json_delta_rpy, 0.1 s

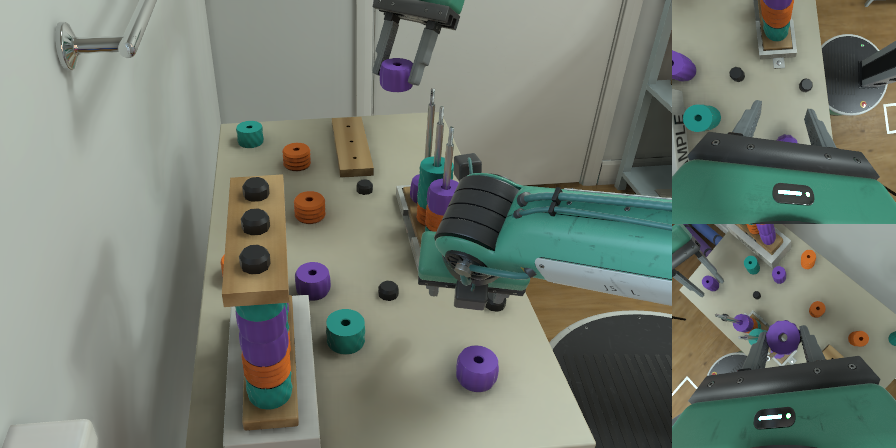R 598 11 237, 28 45 -85, 85 -53 0, 46. L 521 287 83, -7 -53 -85, -99 14 0, 64. Base. Camera 645 881 616, 4 -80 -59, -100 -4 -2

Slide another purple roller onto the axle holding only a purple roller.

{"right": {"position": {"x": -11.6, "y": -1.9, "z": 3.1}, "rotation": {"roll": 0.0, "pitch": 0.0, "yaw": 1.9}, "grip": 0.33}, "left": {"position": {"x": -3.1, "y": 19.3, "z": -4.2}}}
